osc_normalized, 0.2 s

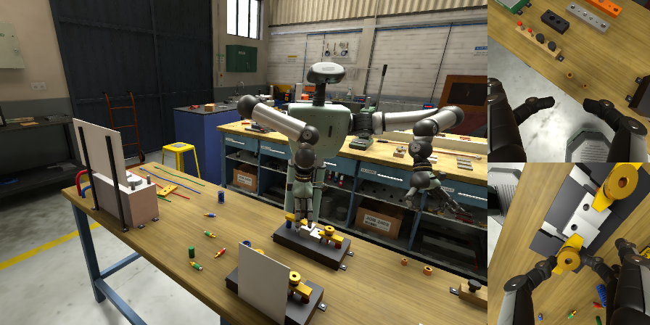R 552 -106 123, 1 0 -100, 99 13 1, 34, tips 0 -27 144, 23 78 145, 0 25 147, -23 77 145. L 588 334 189, 57 2 -82, 4 -100 0, 39, tips 0 30 129, 23 -101 131, 0 -28 131, -23 -103 129. Base. Camera 1435 -231 655, -93 -11 -35, -12 99 2

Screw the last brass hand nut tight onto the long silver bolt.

[-0.004, 0.000, 0.002, -0.003, -0.005, 0.648, 0.31, 0.000, -0.022, 0.001, 0.000, 0.017, -0.007, 0.000, 0.022, 0.000, 0.000, 0.015, -0.006, 0.000, 0.000, 0.000, 0.000, 0.000, 0.000, 0.37, 0.000, 0.000, 0.000, 0.000, 0.000, 0.000, 0.000, 0.000, 0.000, 0.000, 0.000, 0.000, 0.000, 0.000, 0.000]
